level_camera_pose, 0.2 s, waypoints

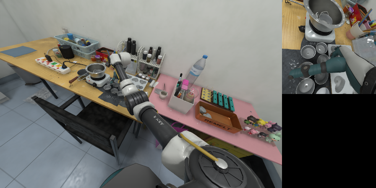R -117 499 588, 10 96 -26, -55 27 79, 96, tips 95 -23 82, 20 42 63, 4 137 116, -13 116 119, -21 37 55. Base. Head -38 36. Camera 543, 10 72 69, 99 -13 0
R471625397510596474445527579096t500500500i500500500m500500500r500500500l500500500 B500500500 E500500

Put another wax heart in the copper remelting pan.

R470630398510596474445527579095t500500501i500499501m500501500r500501500
